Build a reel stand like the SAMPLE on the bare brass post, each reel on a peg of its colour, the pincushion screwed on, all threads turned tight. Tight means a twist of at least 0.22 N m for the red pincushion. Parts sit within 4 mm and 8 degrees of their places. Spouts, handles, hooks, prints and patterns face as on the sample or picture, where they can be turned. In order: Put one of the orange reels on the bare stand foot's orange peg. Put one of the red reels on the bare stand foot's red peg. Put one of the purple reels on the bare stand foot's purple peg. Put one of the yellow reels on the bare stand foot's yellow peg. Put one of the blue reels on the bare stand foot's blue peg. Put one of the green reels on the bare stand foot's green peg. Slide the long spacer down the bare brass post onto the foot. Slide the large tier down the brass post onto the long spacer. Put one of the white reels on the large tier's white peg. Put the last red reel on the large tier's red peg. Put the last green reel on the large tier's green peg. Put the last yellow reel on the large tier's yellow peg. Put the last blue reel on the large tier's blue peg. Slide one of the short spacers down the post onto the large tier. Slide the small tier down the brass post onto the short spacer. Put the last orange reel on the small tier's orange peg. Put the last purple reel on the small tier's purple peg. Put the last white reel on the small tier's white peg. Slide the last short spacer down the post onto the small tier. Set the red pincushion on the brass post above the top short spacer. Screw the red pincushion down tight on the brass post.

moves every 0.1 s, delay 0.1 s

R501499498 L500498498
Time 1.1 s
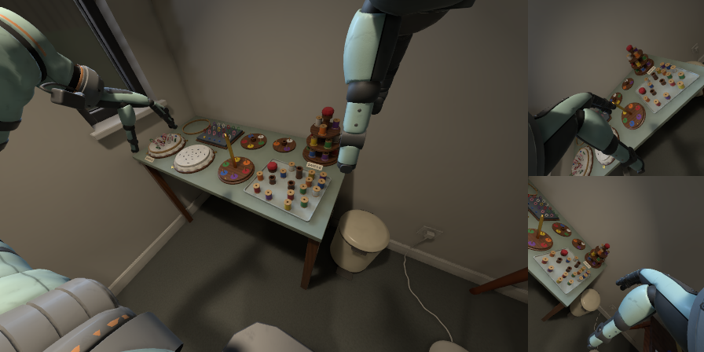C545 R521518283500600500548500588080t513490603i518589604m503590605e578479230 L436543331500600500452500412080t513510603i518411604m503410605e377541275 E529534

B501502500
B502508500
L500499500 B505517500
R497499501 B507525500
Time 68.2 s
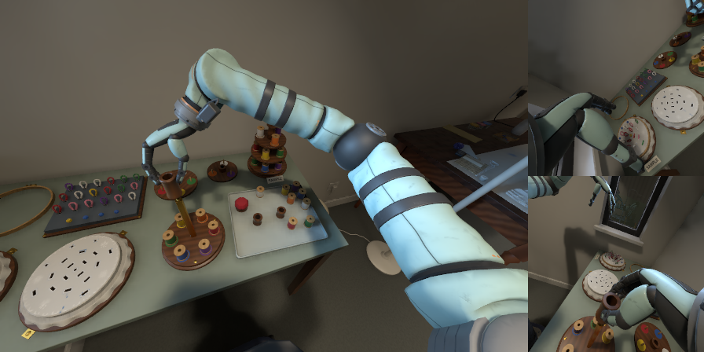C546 R461561306504591458400500492021t513521604i520556605m505555605e551541315 L380540240500600499533499406080t513510603i518411604m503410605e383538158 E480531

R503503501501500502500
R503504500
R502504500
R502504500
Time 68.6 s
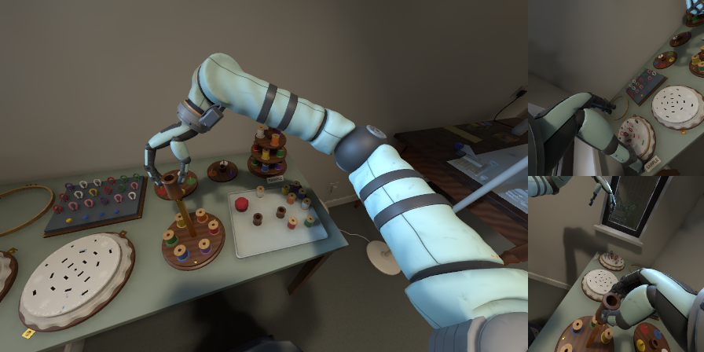C546 R461562306502591459400499492021t513521604i520556605m505555605e553543315 L380540240500600499533499406080t513510603i518411604m503410605e383538158 E480531

R501504499
R501504499
R502504499
R502504499t502515496m500493498
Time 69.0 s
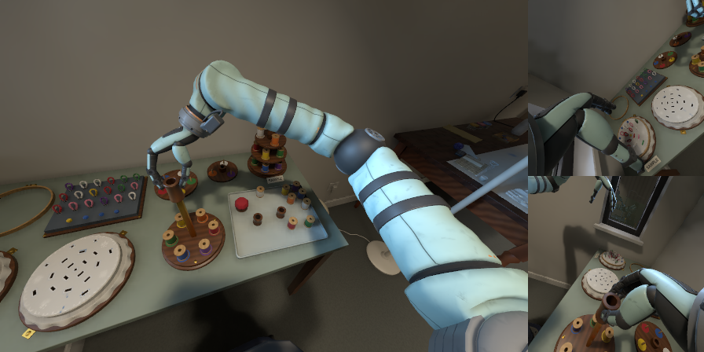C546 R461565306502591459400499492021t513521604i520556605m505555605e553544315 L380540240500600499533499406080t513510603i518411604m503410605e383538158 E480531

R501504499
R501503499
hold
hold
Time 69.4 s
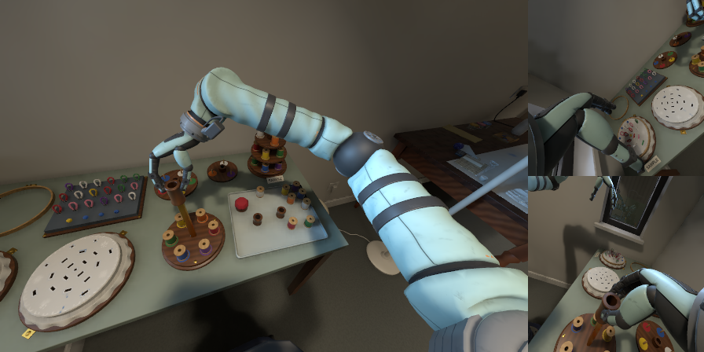C546 R461567306502591459400499492021t513521604i521556605m505555605e553546315 L380540240500600499533499406080t513510603i518411604m503410605e383538158 E480531

hold
hold
R501506500
R501515500
R501527499
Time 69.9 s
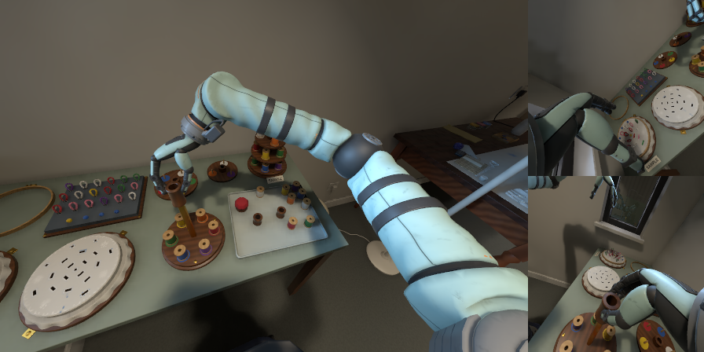C546 R461569307502591459400499492021t513521604i521556605m505555605e553547315 L380540240500600500533499406080t513510603i518411604m503410605e383538158 E480531

R501538499
R502544500
R502546500
R501546499
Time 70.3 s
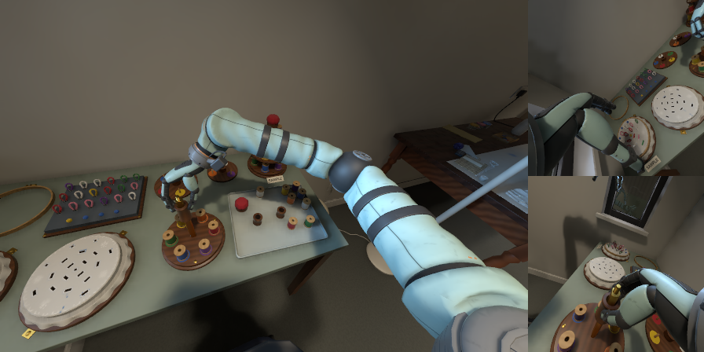C546 R461587307502591459400499492021t513521604i521556605m505555605e554557314 L380540240500600499533499406080t513510603i518411604m503410605e383538158 E480531

R501544499
R501537499
R501528499t501511497i498493498m500495498
R501516500t500504499i499498499m500498499
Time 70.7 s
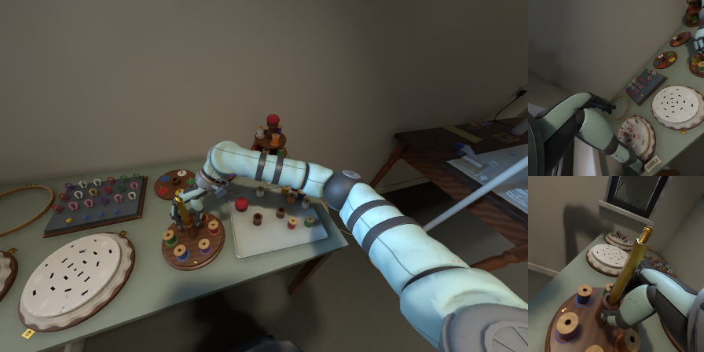C546 R461605306502591458400499492021t513521604i521556605m505555605e554568312 L380540240500600499533499406080t513510603i518411604m503410605e383538158 E480531

R501506499t500499500i500501500m500501500
R501501499t500499500i501501500
Rt500499500i500502500m500502500
Rt500498500i500502500m500503500
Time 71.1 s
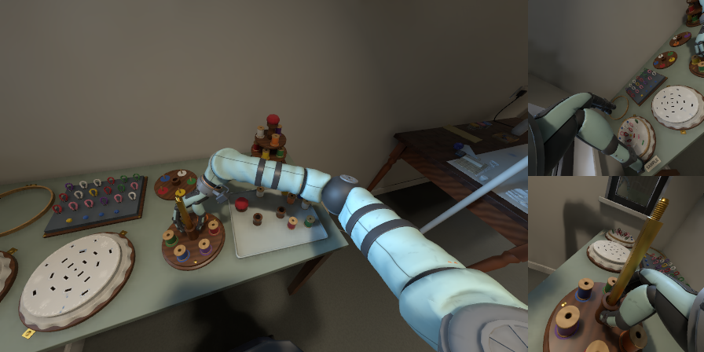C546 R461609306502591459400499492026t513519604i521558605m506557605e554571311 L380540240500600500533499406080t513510603i518411604m503410605e383538158 E480531

Rt500495500i500507500m500508500
Rt500493500i500507500m500508500
Rt500496500
hold
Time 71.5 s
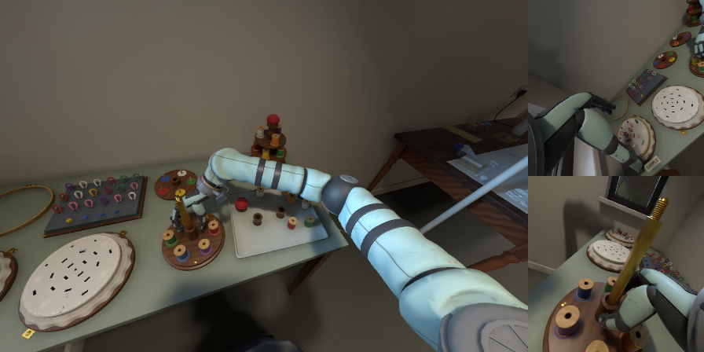C546 R461609306502591459400499492039t513513604i521565605m506565605e554571311 L380540240500600499533499406080t513510603i518411604m503410605e383538158 E480531

R501497500
R501494502501502500500
R502490506502504499500
R505484513503505499500
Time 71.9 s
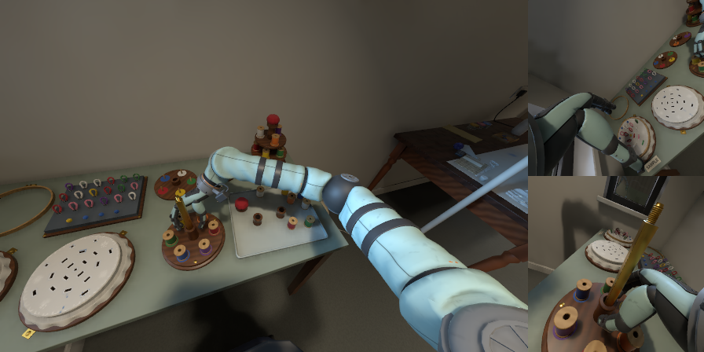C546 R461607307502591460400499494040t513513604i520565605m506566605e554571311 L380540240500600499533499406080t513510603i518411604m503410605e383538158 E480531

R512479519505507499500
R525477518506510498500
R537478514506511498500
R544479508507511498500
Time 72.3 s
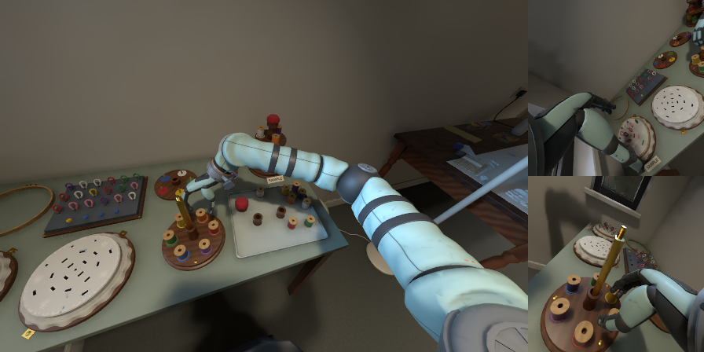C546 R469599315499594467400502507040t513513604i520566605m506566605e561564313 L380540240500600499533499406080t513510603i518411604m503410605e383538158 E480531

R548481504507511498500
R550483502506511498500
R550484500506511497500
R551485499506511497500
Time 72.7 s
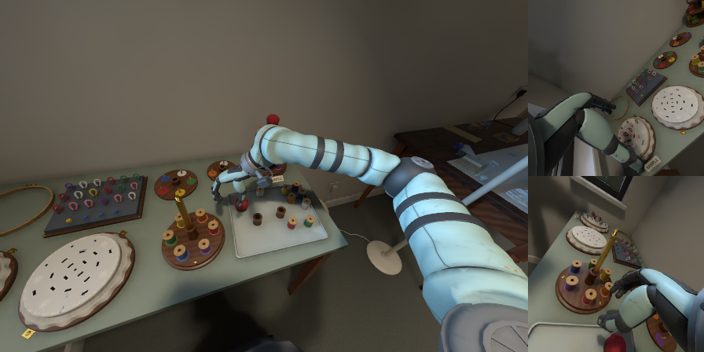C546 R492591318497598479404503527040t513513604i520566605m506566605e588552309 L380540240500600499533499406080t513510603i518411604m503410605e383538158 E480531

R551486500506511497500
R551487500506511498500
R551488500506511498500
R551489500507511497500
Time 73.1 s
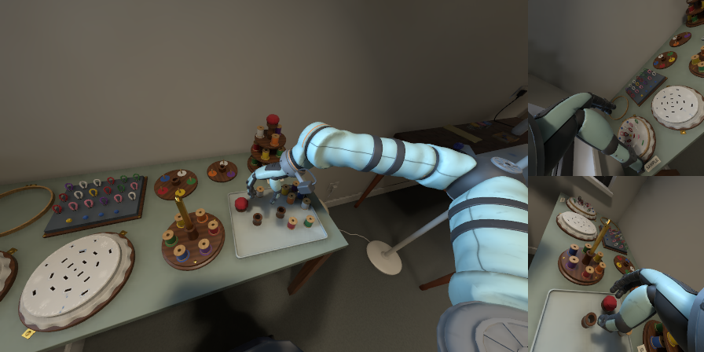C546 R511586318496599488409502541040t513513604i520566605m506566605e604545300 L380540240500600499533499406080t513510603i518411604m503410605e383538158 E480531

R551490501506510497500
R549491502505509498500
R543494502504508498500
R529496502503505498500
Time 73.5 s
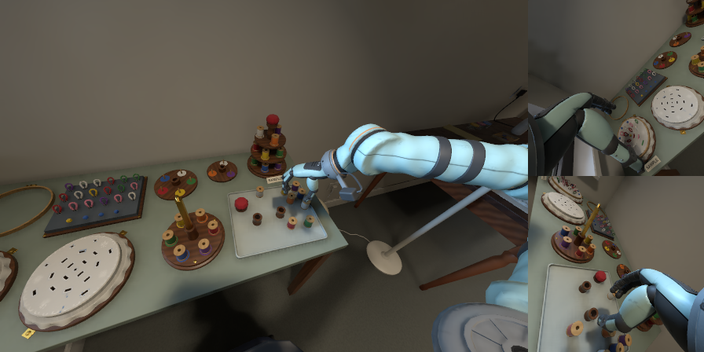C545 R534582320498600498417500556040t513513604i520566605m506566605e621527278 L380540240500600500533499406080t513510603i518411604m503410605e382538158 E480531

R516498501502503499500
hold
hold
hold
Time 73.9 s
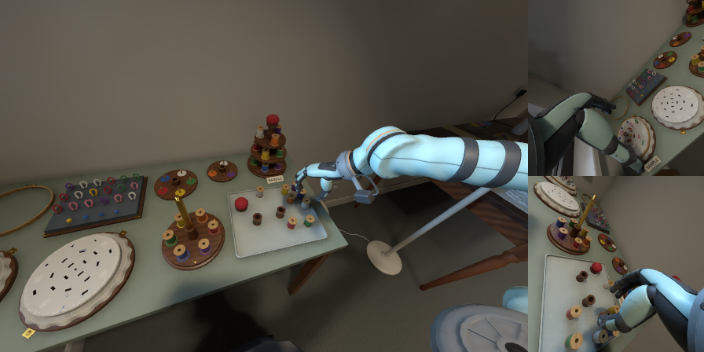C545 R539582320499600500418499558040t513513604i520566605m506566605e622524274 L380540241500600499533499406080t513510603i518411604m503410605e382538158 E480531

R501498499
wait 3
Li501500500m501500500
Li502500500
Lm502500500
hold
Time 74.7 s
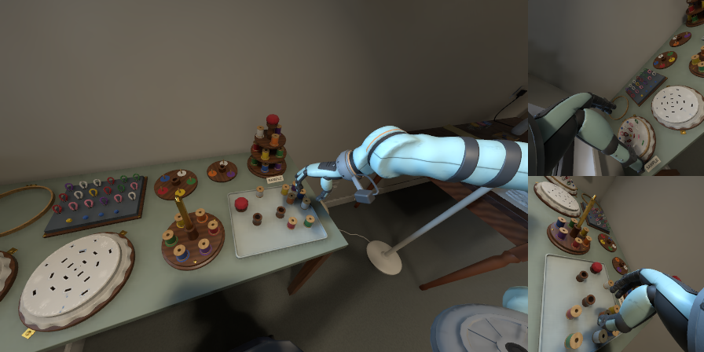C545 R539582320499600500418499558040t513513604i520566605m506566605e622524274 L380540240500600499533499406080t513510603i519411604m504410605e382538158 E480531

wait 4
L501499500
L502501503501501499500
L504504507501502498500e496505507
L506506511501502498500e494506512
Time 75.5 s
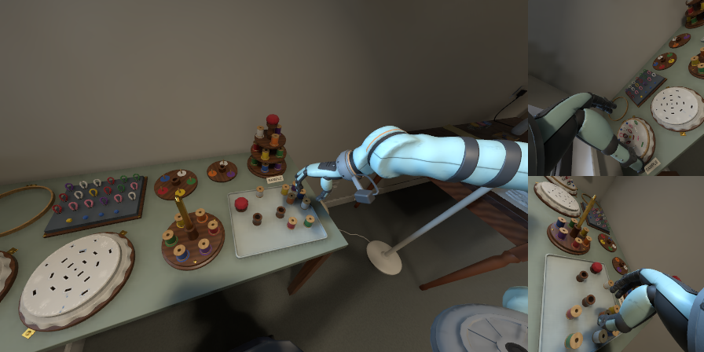C545 R539582320499600500418499558040t513513604i520566605m506566605e622524274 L380541242502600500532500405080t513510603i520411604m506410605e382539160 E480531

L509507515501503497500e493505515
L511508518501503496500e492506517
L513508521501504497500e491507520
L516508523500505497500e491504522
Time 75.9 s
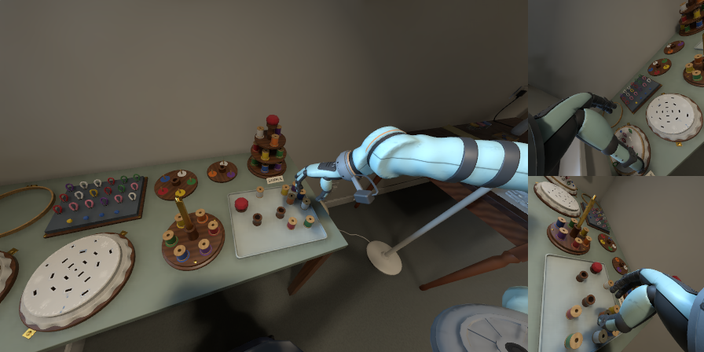C545 R539582321499600500418499558040t513513604i520566605m506566605e622524274 L385546251506600501527499404080t513510603i520411604m506410605e378542167 E480531

L518508525500505497500e491503525
L520507526500505498500e492499525
L521506525500505499500e493497526
L521505524500504499500e494495526
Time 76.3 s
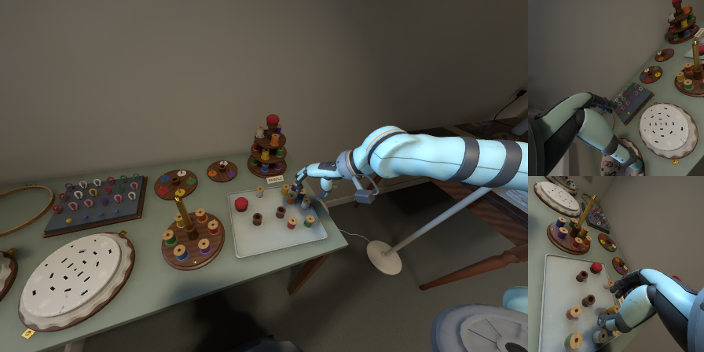C546 R539582320499600500418500558040t513513604i520566605m506566605e623524274 L392549261510600499520497402080t513510603i520411604m506410605e376542175 E480531

L520504523500504500500e496491526
L519502521500503502500e497488523
L518501519500502502500e498488522
L515499516500501502500e499487519
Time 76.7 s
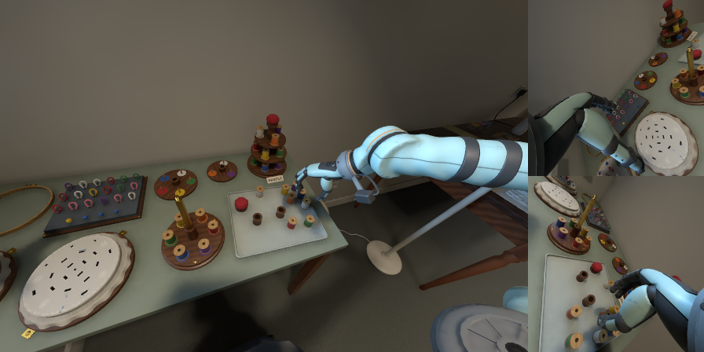C546 R539582320499600500418499558040t513513604i520566605m506566605e622524274 L401551271508600497515496401080t513510603i520411604m506410605e374538186 E480531

L511499513500500503500e500486514
L508498511501499503500e502484512
L506498508501498502500e502486508
L503496506501497502500e502487505
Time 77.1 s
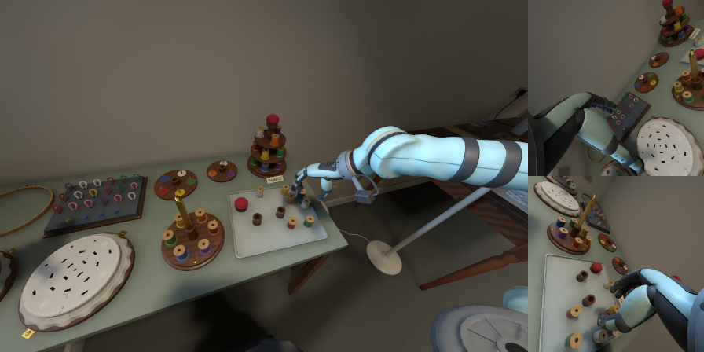C545 R539582320499600500418499558040t513513604i520566605m506566605e622524274 L405552278503600497517497401080t513510603i520411604m506410605e374529193 E480531

L500496504501497502500e503487504
L499497503501497502500e503488502
L499497502501497501500
L498497500501497501500e502494500
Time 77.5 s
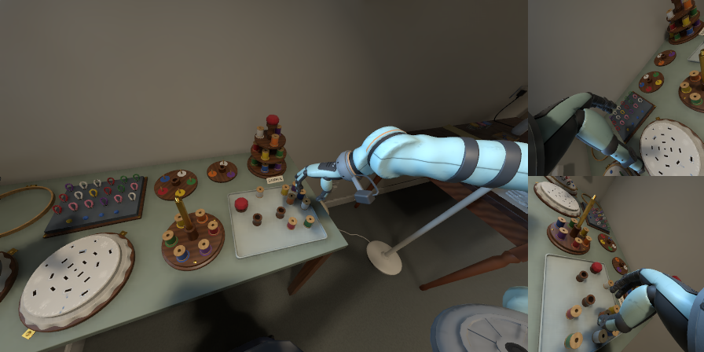C545 R539582320499600500418499558040t513513604i520566605m506566605e622524274 L405551280501600498522498402080t513510603i520411604m506410605e375524194 E480531

L498497500501497501500e502492498
L498497500501498500500
L498497499501499500500
L499498498501499500500
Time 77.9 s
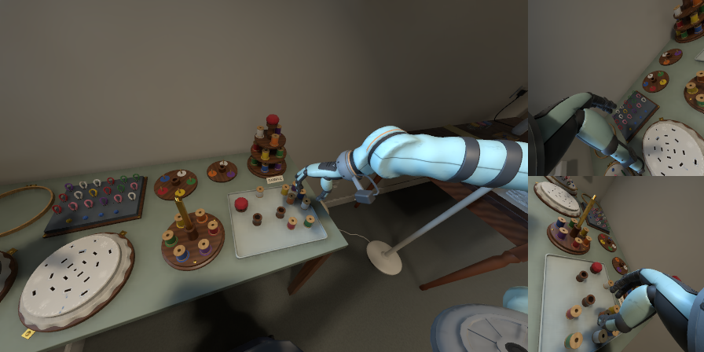C546 R539582320499600500418499558040t513513604i520566605m506566605e622524274 L404550280500600500525500403080t513510603i520411604m506410605e376521192 E480531

hold
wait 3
L501498499
L501497498
hold
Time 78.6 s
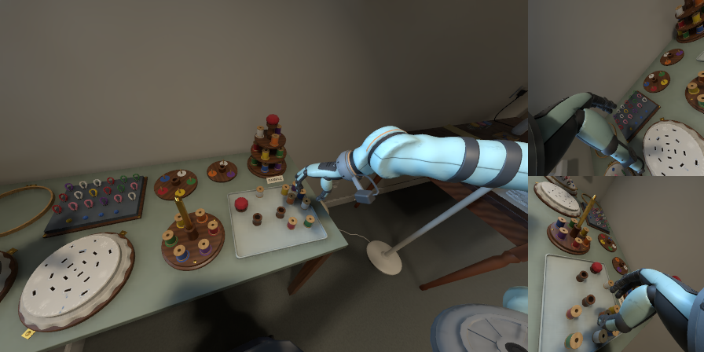C546 R539582320499600500418499558040t513513604i520566605m506566605e622524274 L404550280500600500525500403080t513510603i520411604m506410605e376521192 E480531

hold
hold
L501502503500499499500t500495501i500508501m500506500
L503506508501497499500t500489501i500514501m500511500
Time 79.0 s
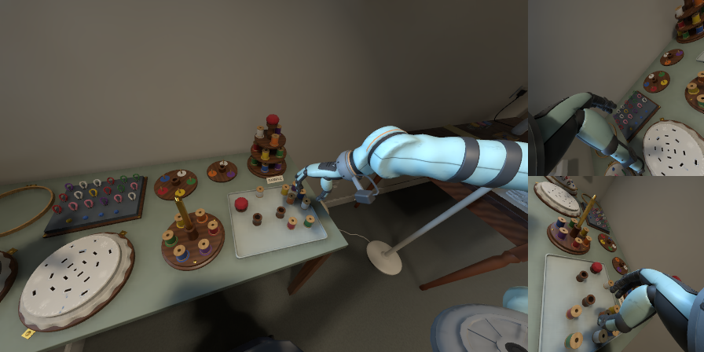C545 R539582320499600500418499558040t513513604i520566605m506566605e622524274 L404550281501600500526500403080t513509604i520413605m506412605e376522193 E480531

L506514517502494498500t500488501i500513500m500512500
L509522527503492496500t500488500i500511500m500512500
L511527534504490495500t500489500i500511500m500512500e496518538
L513530537505489495500t500489500i500505500m500511500e498519541
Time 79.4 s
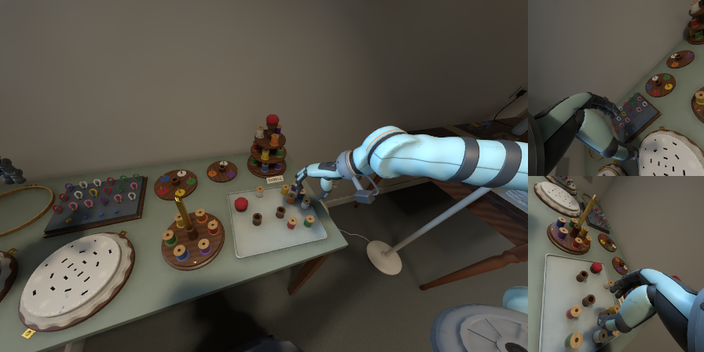C546 R539582320499600500418499558040t513513604i520566605m506566605e622524274 L407559292506600504537502407052t513494605i520430605m506428605e374527205 E480531

L513530538505488494500t500495500i500505500m500505500
L513530538505488494500t500496500m500503500
L513531538505488495500i500502500
L513531538505488495500t500492499i500504500m500505499
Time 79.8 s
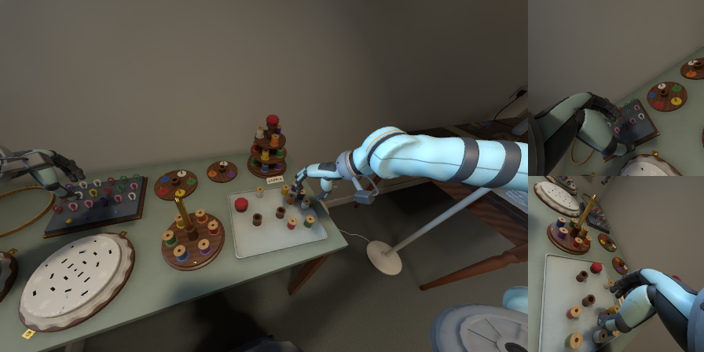C545 R539582320499600500418499558040t513513604i520566605m506566605e622524274 L412572308512599511552503414041t513488605i520435605m505434605e375535219 E480531

L513531538505488494500t500499500i500501500m500501500
L513531539505488494500i500499500
L513532538506488495500
L513532537506488495500
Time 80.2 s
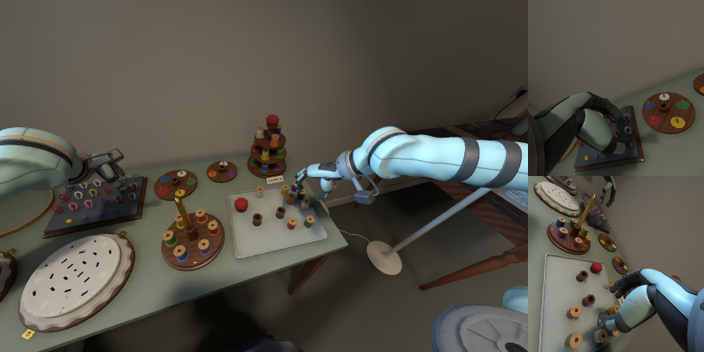C546 R539582320499600500418499558040t513513604i520566605m506566605e622524274 L418586325518596520567503425037t513486605i520436605m506435605e381546236 E480531

L513532538505488494500
L512532537505489494500
L512531536505490495500
L511529533504490496500
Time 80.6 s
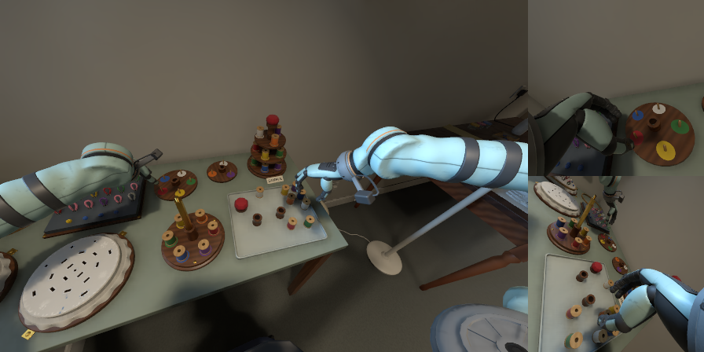C546 R539582320499600500418499558040t513513604i520566605m506566605e622524273 L424601343522593530579501438039t513486605i520435605m506435605e391558249 E480531

L508521524503493497500
L505513514503496498500
L502506506
hold
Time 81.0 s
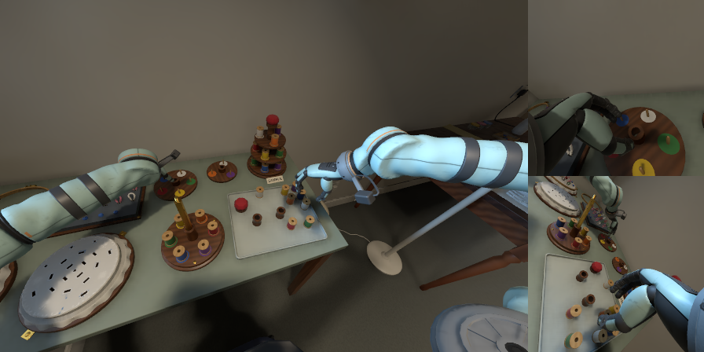C546 R539582320499600500418499558040t513513604i520566605m506566605e622524273 L427610352523591535584500445039t513486605i520435605m506435605e402565257 E480531

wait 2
L499498499
L498498499
L498497499
hold
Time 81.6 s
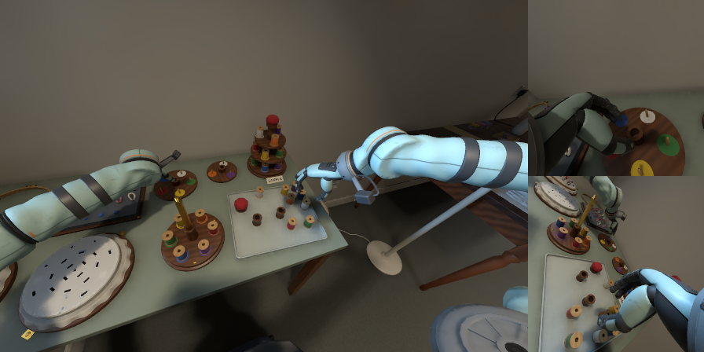C546 R539582320499600500418499558040t513513604i520566605m506566605e622524273 L427610353523591535584500445039t513486605i520435605m506435605e402565257 E480531

hold
hold
L502506502
L504514504t500497500i500503500m500503500e510505506
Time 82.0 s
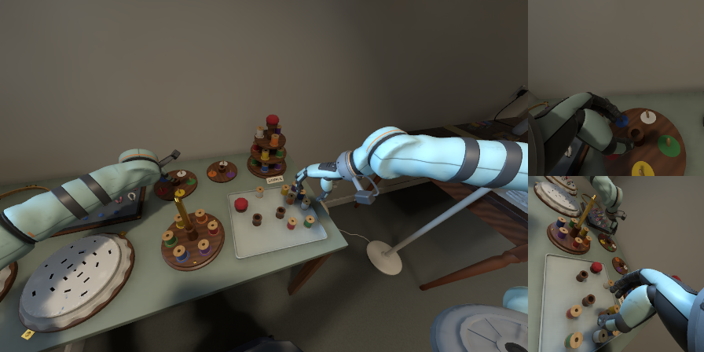C546 R539582320499600500418499558040t513513604i520566605m506566605e622524273 L427610353523591535584500446039t513486605i520435605m506435605e402565257 E480531

L505517505t500495500i500505500m500505500e511506507
L504515505t500495500i500505500m500505500e512507506
L503511503t500495500i500505500m500505500e510506505
L501506501500499500500t500495500i500505500m500505500
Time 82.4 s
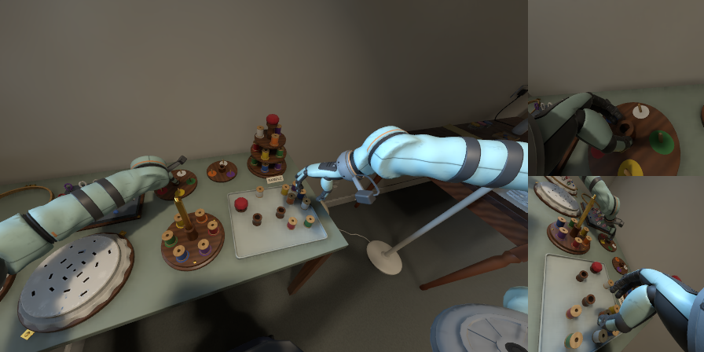C546 R539582320499600500418499558040t513513604i520566605m506566605e622524273 L429618356523591535584500445028t513482605i520440605m505441605e407568260 E480531

L501503500t500501500i500505500m500505500
Lt500499500i500501500m500501500
Lt501491498i500503499m500503499
Lt501482495i499506498m500505497
Lt502477493i499510497m499508496
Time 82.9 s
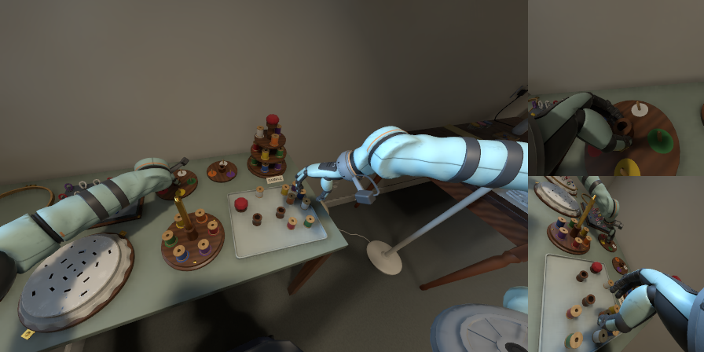C546 R539582320499600500418499558040t513513604i520566605m506566605e622524273 L429619356523591535584500446025t513481605i520442606m505444605e408569260 E480531

Lt502479494
Li499511497m500509497
L500494498501502500500m500509497
L501489497501504500500
L503478492500507500500
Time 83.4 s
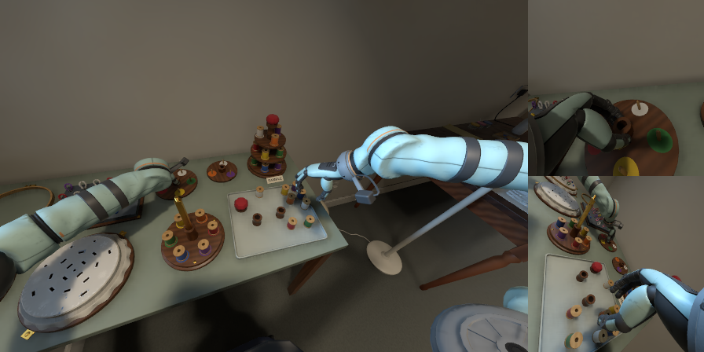C546 R539582320499600500418499558040t513513604i520566605m506566605e622524273 L430618356523591535584500445022t513478604i521442605m505444605e407568260 E480531

L506468487500509500500
L509460483500512500500
L511455480500514500500e480478490
L512454478500514499500e481476490
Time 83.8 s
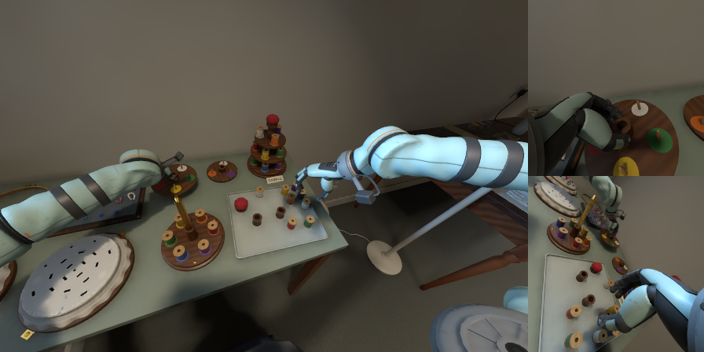C546 R539582320499600500418499558040t513513604i520566605m506566605e622523273 L432606351527591532575501434022t513478604i521443605m505444605e400563256 E480531

L512455477499514499500
L513455476499515500500
L514455475500515500500
L515458473500514499500
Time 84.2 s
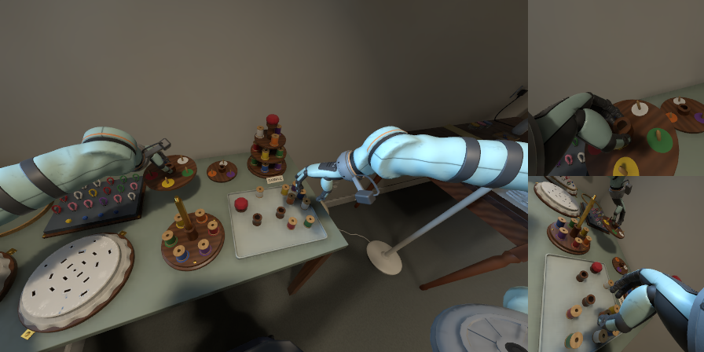C546 R539582320499600500418499558040t513513604i520566605m506566605e622524273 L439585340534591525557501418022t513478604i521443605m505444605e391551250 E480531

L516459471499514499500
L518462468499515500500
L520466466500515500500
L522475462500514500500
